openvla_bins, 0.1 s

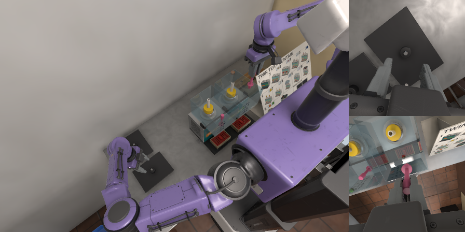R 331 -182 788, 13 53 83, 88 -46 15, 15. L -148 242 936, 39 53 75, -15 84 -52, 52. Base. Camera 1004, -13 -54 -83

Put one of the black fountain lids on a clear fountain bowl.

130 138 142 128 128 128 29 128 128 128 128 128 128 140 128 128 128
